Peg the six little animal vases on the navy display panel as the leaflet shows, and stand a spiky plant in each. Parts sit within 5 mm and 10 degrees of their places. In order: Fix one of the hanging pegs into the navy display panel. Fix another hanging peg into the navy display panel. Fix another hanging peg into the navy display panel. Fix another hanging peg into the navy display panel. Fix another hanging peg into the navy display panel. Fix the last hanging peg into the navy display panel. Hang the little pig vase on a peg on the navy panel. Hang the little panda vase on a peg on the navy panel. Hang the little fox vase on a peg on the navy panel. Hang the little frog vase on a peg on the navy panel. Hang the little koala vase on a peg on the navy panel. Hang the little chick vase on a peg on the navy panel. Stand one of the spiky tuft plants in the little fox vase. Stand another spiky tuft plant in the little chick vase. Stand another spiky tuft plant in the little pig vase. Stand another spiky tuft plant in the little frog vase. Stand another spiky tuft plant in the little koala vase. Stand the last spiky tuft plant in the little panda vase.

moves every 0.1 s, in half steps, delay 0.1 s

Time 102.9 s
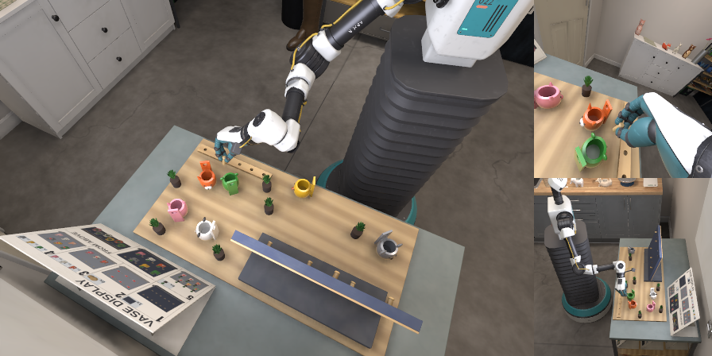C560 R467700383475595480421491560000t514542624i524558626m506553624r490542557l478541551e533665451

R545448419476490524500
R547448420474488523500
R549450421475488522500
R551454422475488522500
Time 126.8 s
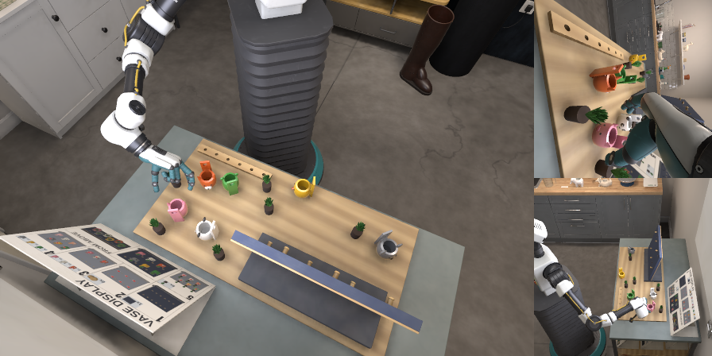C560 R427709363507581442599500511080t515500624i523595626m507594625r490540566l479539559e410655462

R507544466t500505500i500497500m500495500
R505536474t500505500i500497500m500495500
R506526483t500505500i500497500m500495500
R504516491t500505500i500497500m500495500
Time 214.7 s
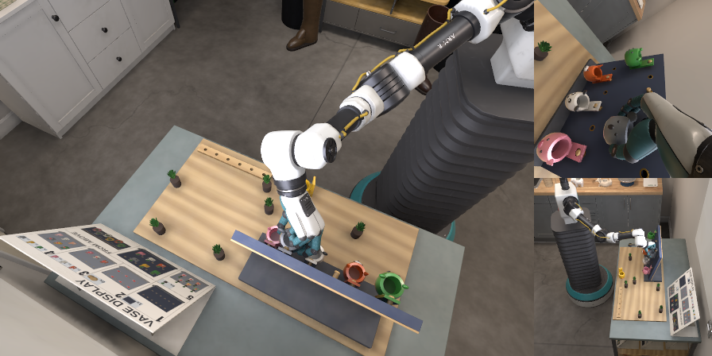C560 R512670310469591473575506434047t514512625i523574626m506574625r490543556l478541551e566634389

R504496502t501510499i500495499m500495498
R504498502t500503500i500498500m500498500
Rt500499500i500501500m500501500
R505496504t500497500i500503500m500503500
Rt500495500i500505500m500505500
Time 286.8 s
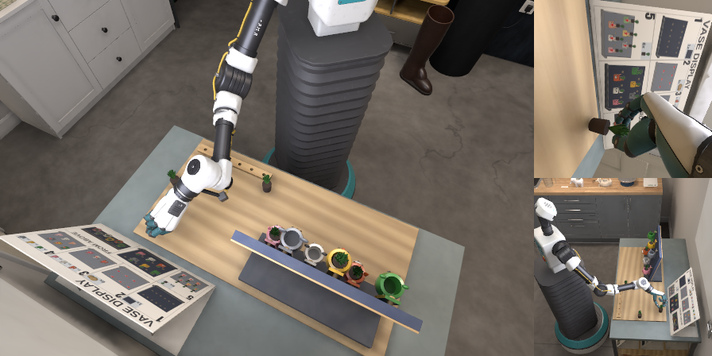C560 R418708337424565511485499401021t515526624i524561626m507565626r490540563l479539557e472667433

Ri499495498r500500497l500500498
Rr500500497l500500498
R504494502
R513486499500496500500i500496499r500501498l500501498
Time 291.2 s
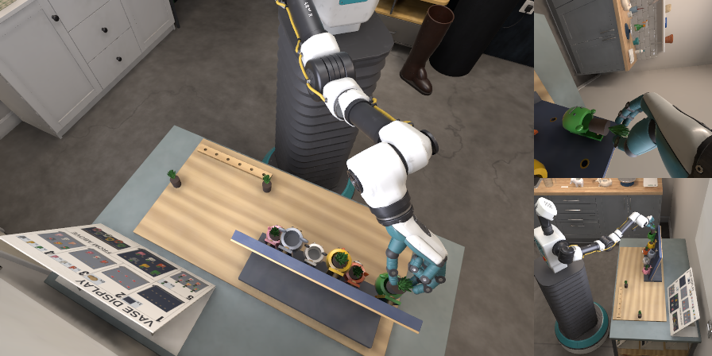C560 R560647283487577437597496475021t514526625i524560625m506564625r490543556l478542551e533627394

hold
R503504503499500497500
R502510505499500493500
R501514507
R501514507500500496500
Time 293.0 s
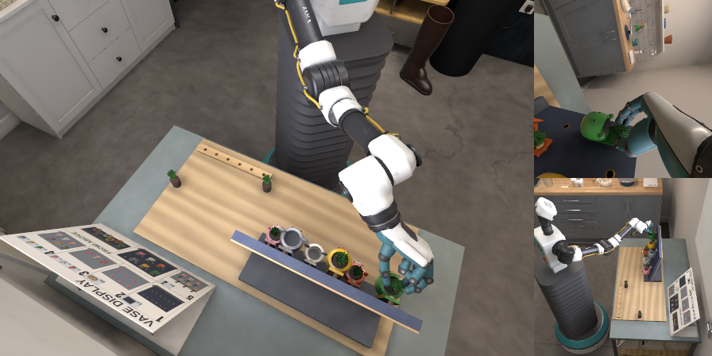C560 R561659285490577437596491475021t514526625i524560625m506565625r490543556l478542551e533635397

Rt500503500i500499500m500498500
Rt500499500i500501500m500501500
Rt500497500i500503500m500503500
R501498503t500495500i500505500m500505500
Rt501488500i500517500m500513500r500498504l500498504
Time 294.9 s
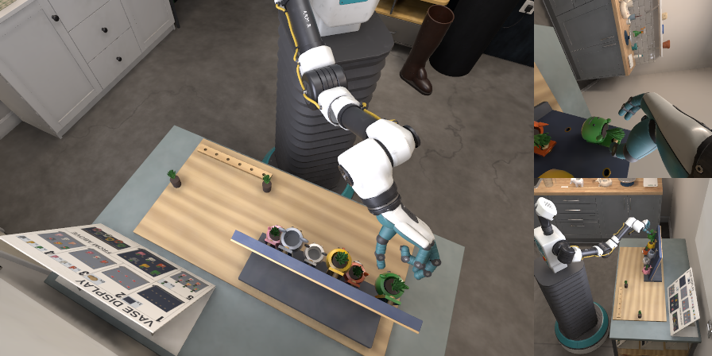C560 R561654295495577436598491481051t515514625i524580625m506580626r490540566l478539559e532644401

R445524569499464502500
R436532574500460500500
R436536574500460500500
R432542577499460502500
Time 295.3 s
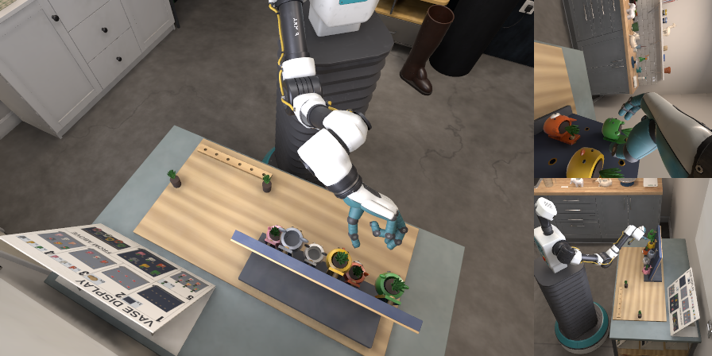C560 R549660309511576436599492507051t515513625i524580625m506580626r490540566l478539560e516657407

R431544576499462502500
R429546575501462503500
R432546573501464503500
R432546573499464502500
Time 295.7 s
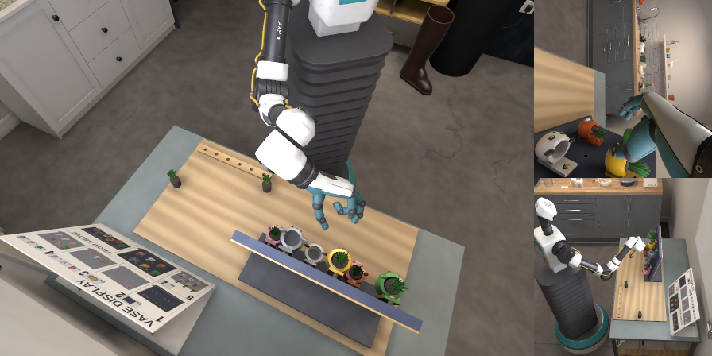C560 R535670325526576440594494533051t515513625i524580625m506580626r490540566l478539560e494663415

R431546574499464502500
R430542574499466502500
R431542576499466502500
R431540576499468502500
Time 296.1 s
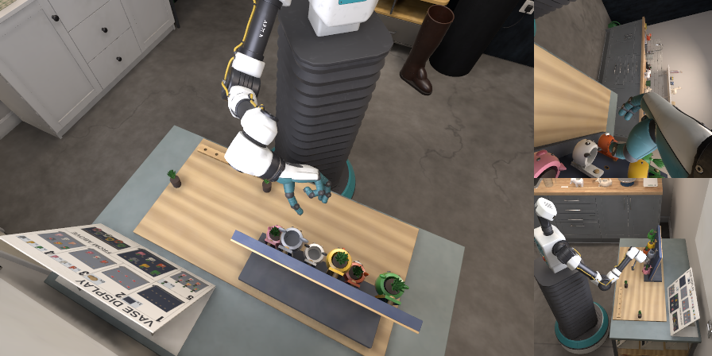C560 R521680341538576447583496555051t515513625i524580625m506580626r490540566l478539560e474663425

R431540576500468500500
R431538576500468500500
R433536575500470500500
R432536577499470502500
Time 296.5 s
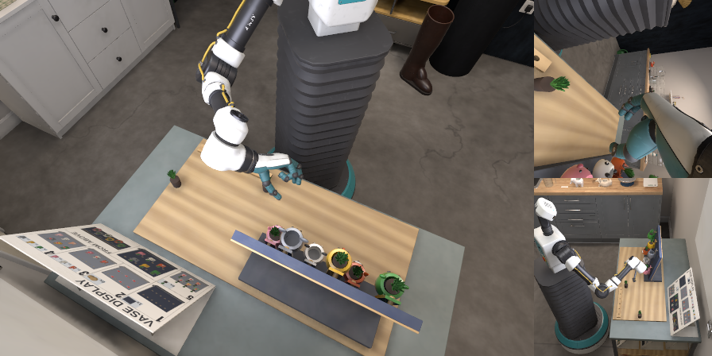C560 R507688356549575456569497572051t515513625i524580625m506580626r490540566l478539560e457657435

R432536577499472502500
R437532572498474499500
R442530566498474499500
R451526555497478501500
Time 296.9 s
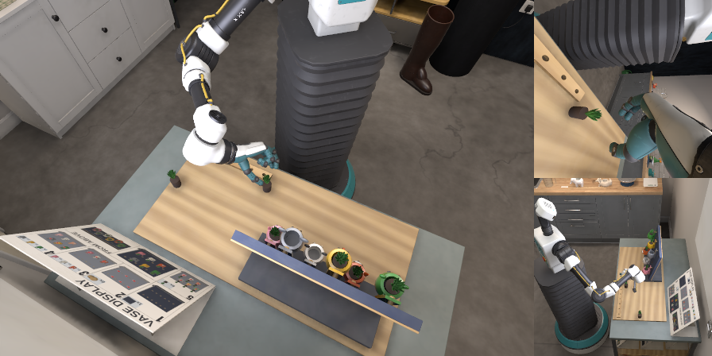C560 R494696372557575465554499584051t515513625i524580625m506580626r490540566l478539560e446649444

R466524542497482501500
R481522527498486499500
R494516513500492500500
R500506504
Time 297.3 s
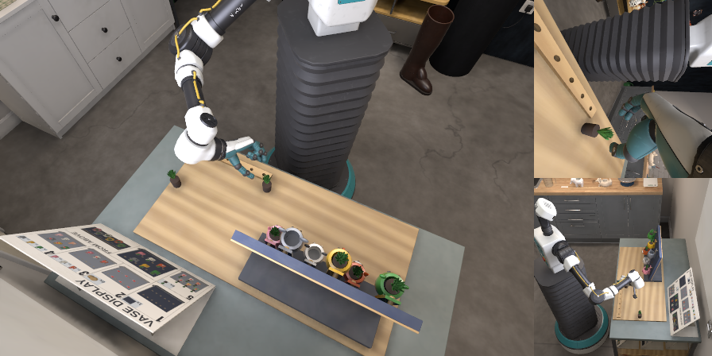C560 R488701378560574470545500589051t515513625i524580625m506580626r490540566l478539560e444647446

hold
R502498501
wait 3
R503498497
hold
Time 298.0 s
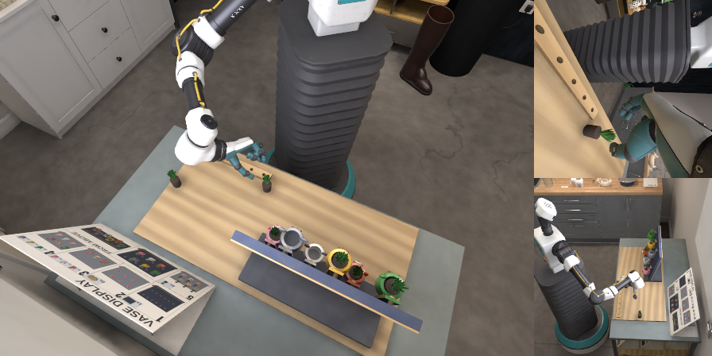C560 R488701379560574470545500589051t515513625i524580625m506580626r490540566l478539560e445648446

hold
R502498501
hold
R504500500t500505500i500495500m500494500
R516516494t500506500
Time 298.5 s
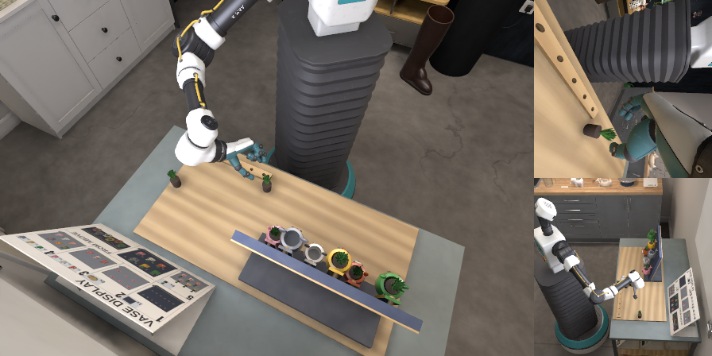C560 R489701378560574470545500589051t515514625i524580625m506580626r490540566l478539560e445648446

R528532486i500495500m500494500
R533538484t500505500i500495500m500494500
R531532485t500504500i500495500m500494500
R521522492t500504500i500495500m500494500
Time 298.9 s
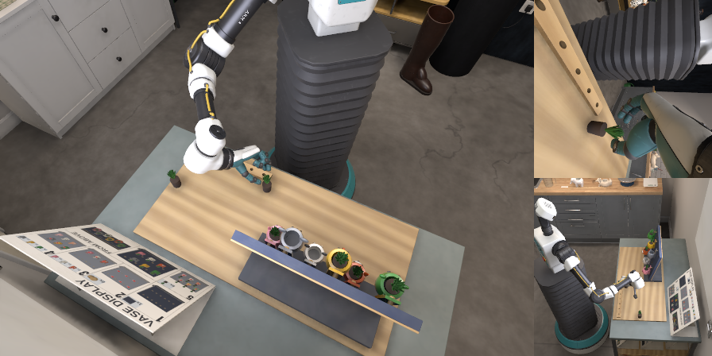C560 R494709375560574470545500589035t515521625i524572625m506570626r490540566l478539560e454658443

R511510496t500505500i500495500m500494500
R504502500t500505500i500495500m500494500
Rt500505500i500495500m500494499
R502498501t500500499i500495500m500499499
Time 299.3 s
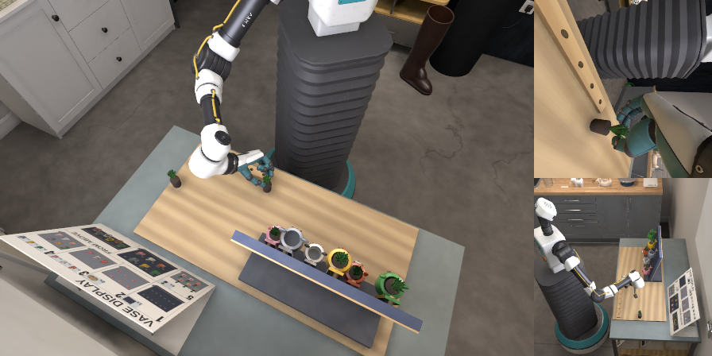C560 R496710374560574470545500589026t515525625i524566625m506565626r490540566l478539560e456660443

Ri500495500
R502496501i500495500
R502494501i500495500
R502490501i500494500
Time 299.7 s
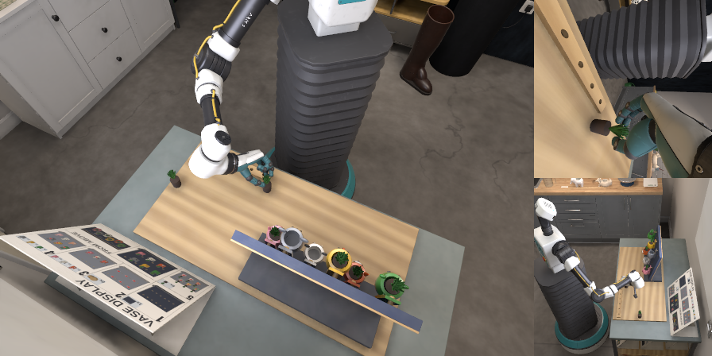C560 R496710374560574470545500589024t515523624i524560626m506565626r490540566l478539560e456660443

R504488502t500502500i499499499m500499499
R504484502t501507499i499498499m500497499r500500499l501500499
R502482501t501512498i499497498m500495498r500500497l501500497
Ri499495498
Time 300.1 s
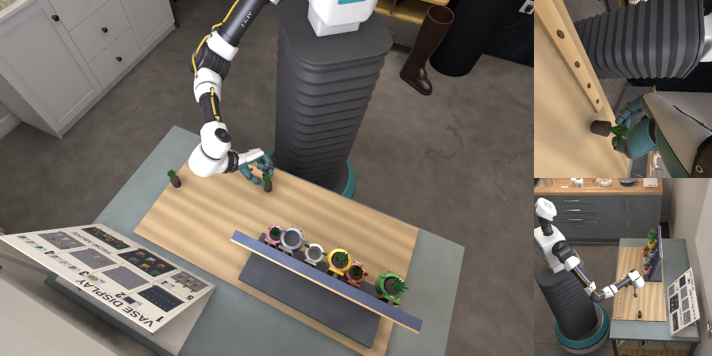C560 R496708374560574470545500589022t515525624i524559625m506564625r490540565l479539558e455658443

R502494501i499494498m500494498r500500497l501500497
Rr500500497
Rr500500497l500500498
R502496501t500508499i499496499m499496499r500500497l500500498
R503488493500502500500r500500497l500500498
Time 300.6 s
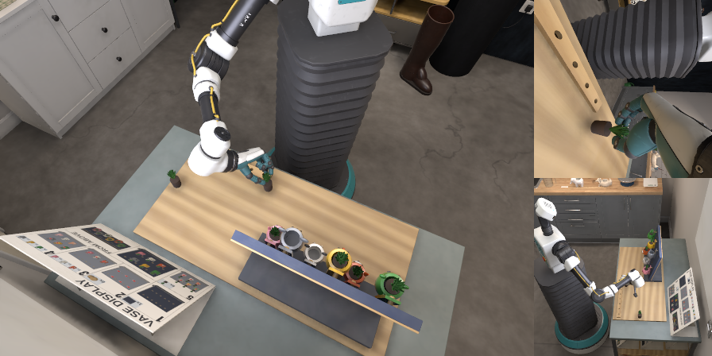C560 R496707374560574470545500589021t515525624i524559625m507563625r490540561l479539555e455658443

R507476484502506501500l500501498
R511464470504512502500r500501498
R515452461504514502500
R520440452504518502500
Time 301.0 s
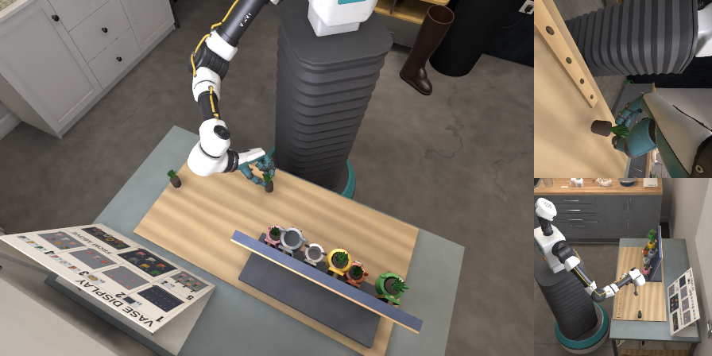C560 R497702370558575468550499587021t515525625i524559625m506564625r490540558l479540552e455657439

R521430444505522502500r499501499l500501499
R523422438508526501500
R524418436506526501500
R524416436506526501500t500508498r500502499l500501500
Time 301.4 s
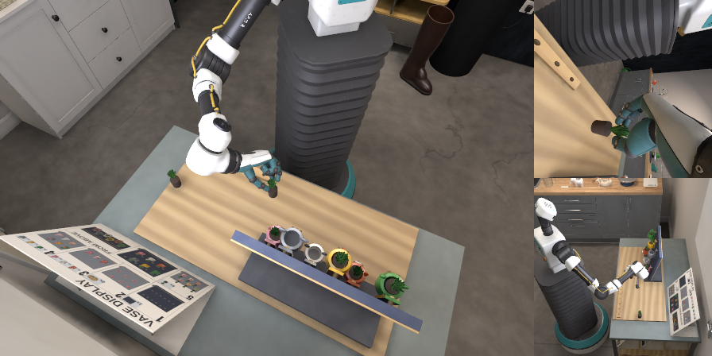C560 R500690359552577464561496579021t515525625i524559625m506564625r490541557l478541552e457655433

R522416437506528501500
R523414438506528501500
R521414439504528500500
R523414440504530500500
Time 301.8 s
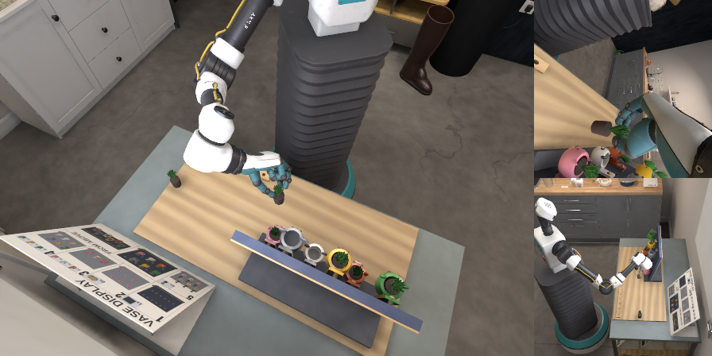C560 R505671343543580458577492563021t515525624i524559625m506564625r490543556l478542552e464651421

R521414439504532500500
R522414437504532500500
R520418437503532497500
R519428434503534497500t500510498
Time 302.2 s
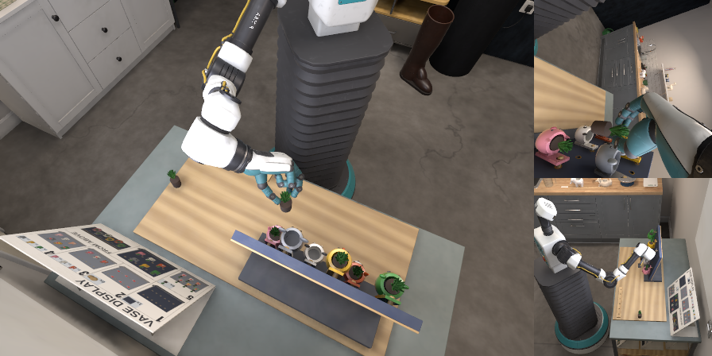C560 R508654329533582452589490544021t515525624i524559625m506564625r490543556l478542552e473646410

R518438431503534499500t500511497i499495498m500495498l500500499
R512462435502532501500t501512497m500494498
R504486438499528502500
R495508452499520502500t501511498
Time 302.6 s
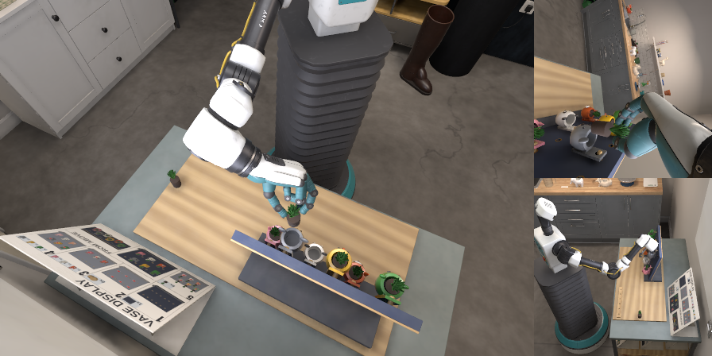C560 R511644315522583448597488522021t515526624i524559625m506564625r490543556l478542551e483641401

R492520468499510502500
R493518486t500509498m500495498
Rt500508498i499497499m500496498
hold
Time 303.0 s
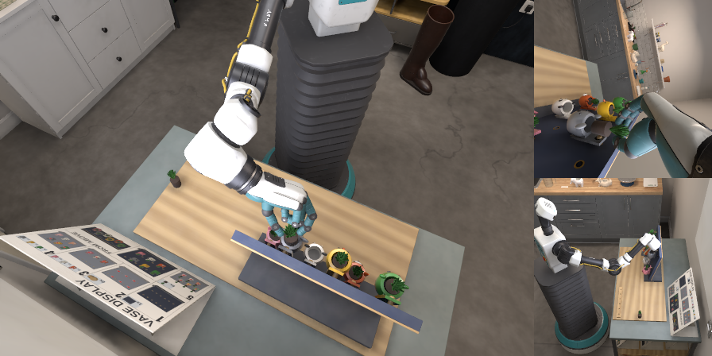C560 R509647308518583447598488515021t515525624i524559625m506564625r490543556l478542551e485639399

R503496503m500496499
R503496503500502500500l501500501
R504500502506500501500
R503504503513500501500
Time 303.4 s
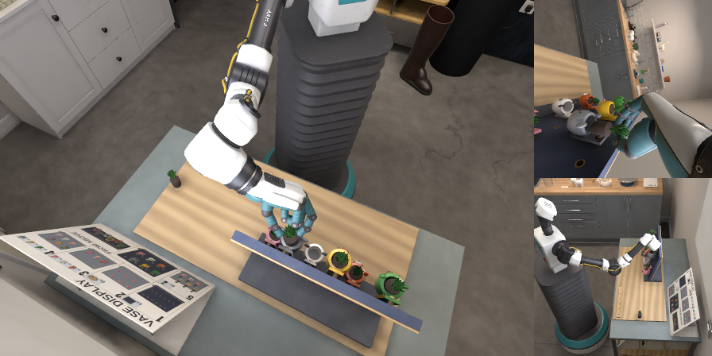C560 R509647308517583447598488514021t514525624i523559625m506564625r490543556l478542551e486639399

R505508504513498501500
R504512506510498502500
R505514509
R505516509
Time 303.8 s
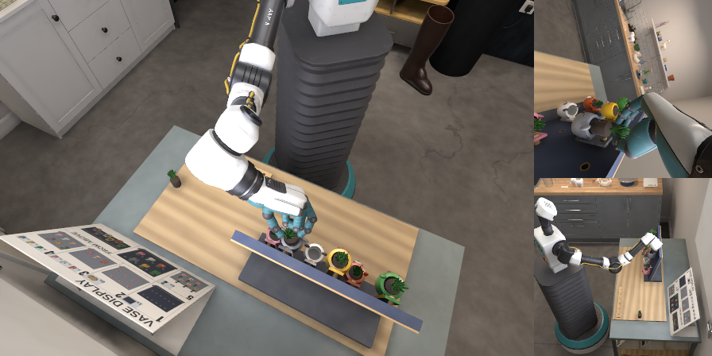C560 R509650309517587454598488515021t514525624i523559625m506564625r490543556l478542551e488637397

R503520508
R504520506
R504522506
R504518506
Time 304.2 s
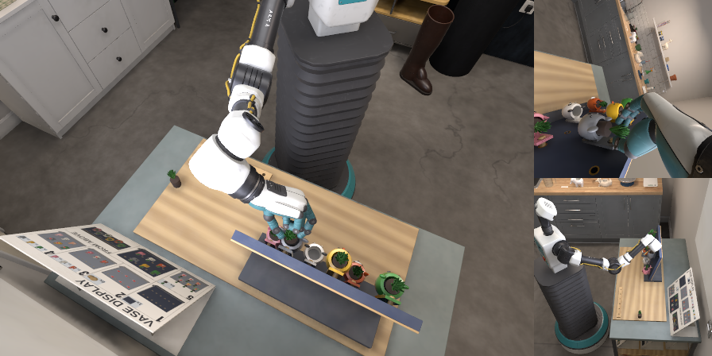C560 R510655310517587454598488515021t514525624i523559625m506564625r490543556l478542551e487640399

R504512506
R502508505
hold
hold
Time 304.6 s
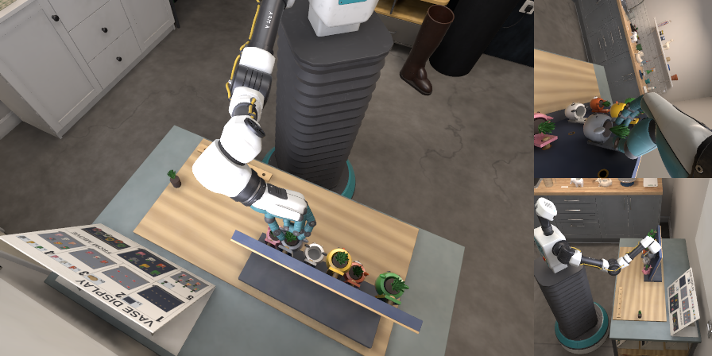C560 R510658310517587454598488515021t514525624i523559625m506564625r490543556l478542551e487642400

hold
hold
hold
R502496505
hold
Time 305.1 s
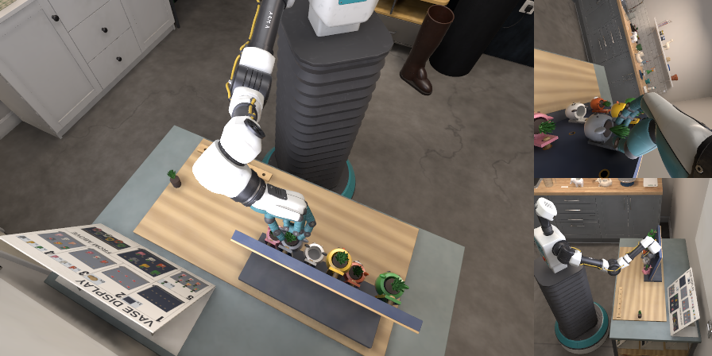C560 R510658310517587454598488515021t514525624i523559625m506564625r490543556l478542551e487642400

hold
hold
hold
hold
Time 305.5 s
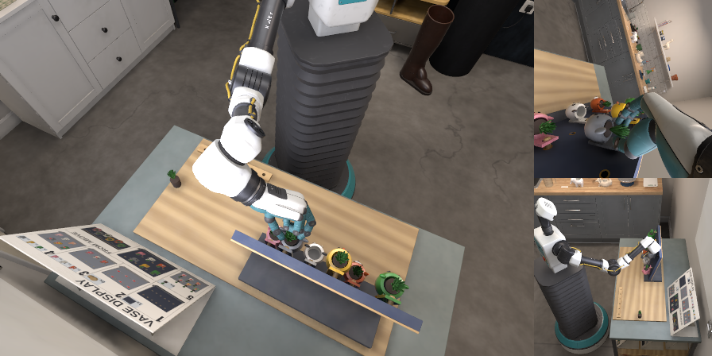C560 R510658310517587454598488515021t514525624i523559625m506564625r490543556l478542551e487642400

Rt501504500i500498500m500497499
Rt500501500i500499500m500499500
Rt500498500i500502500m500502500
R500498504t500496500i500504500m500504500
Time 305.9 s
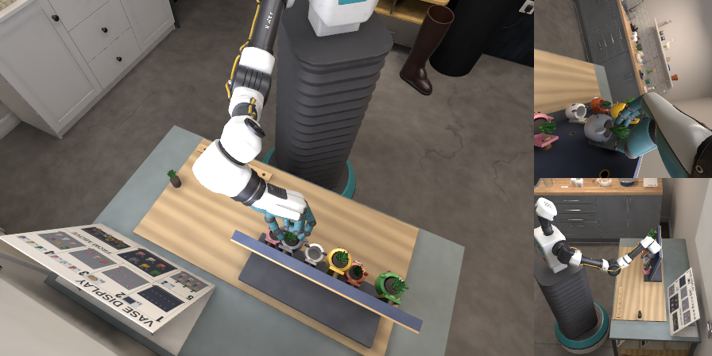C560 R510658310517587454598488515024t515524624i524560626m506565626r490543556l478542551e487642400

Rt500491500i501515500m500511500r500499502l500499501
Rt500491500i500517500m500512500r500498503l500498503
R503496503t500496500r500497504l501497504
Rr500497504l501499505
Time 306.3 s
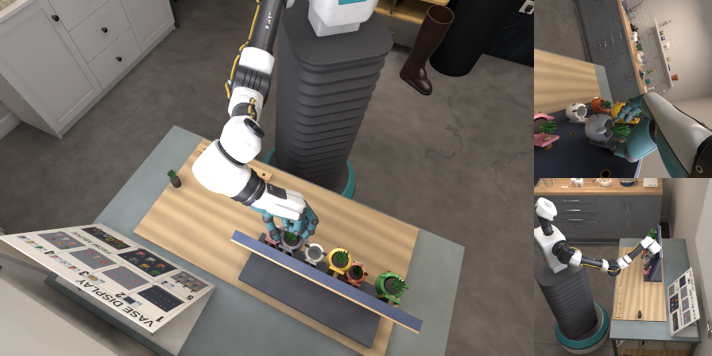C560 R510659311517587454598488515045t514515624i524575626m506576626r490541559l478540553e487642400

Ri500501500r500498504
R502492505t501498500i500502500m500503500r500500502l500500503
R501480513r500500502
R497466525500502500500i500502500r500500502l500500502
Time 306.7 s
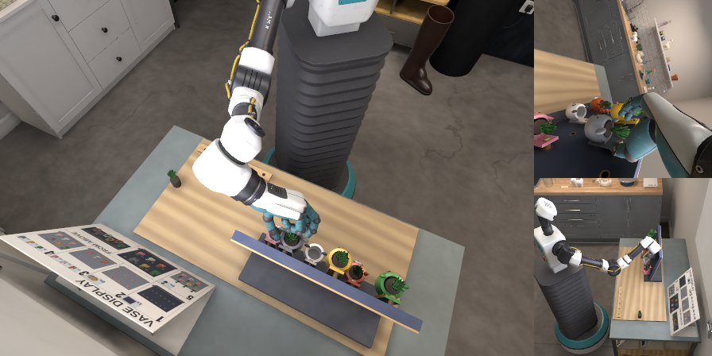C560 R510657311517587454598488515050t515514624i524579626m506580626r490539563l479539558e486643401

R493464534501508503500t500499500r500500502
R489474539499516506500r500501501
R483496538500524511500r500501501
R476514539498532514500
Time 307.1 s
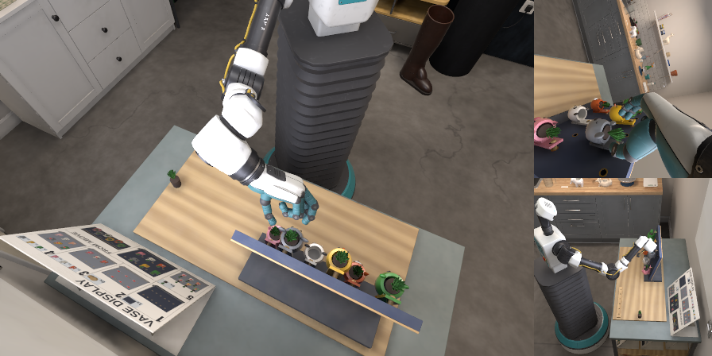C560 R507653318508588453600493504052t515514624i524580626m506581626r490540565l478539560e480648407

R470524537498536514500
R466526537498536514500
R463528538496536514500
R461530537496536514500
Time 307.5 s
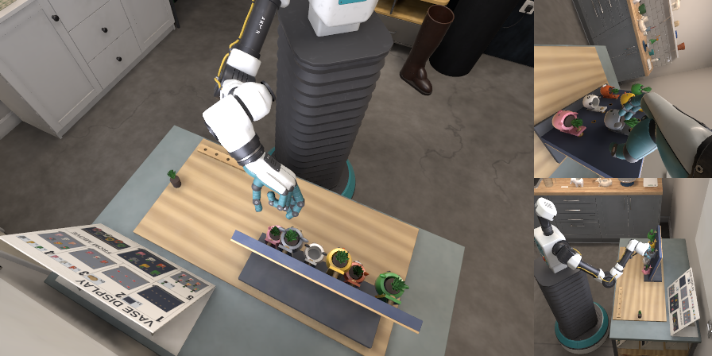C560 R499659326487587452597503478052t515514624i524580626m506581626r490540566l478539560e474657418

R459532537496536514500
R458532536496536514500
R457534538494536513500
R454534539494538513500
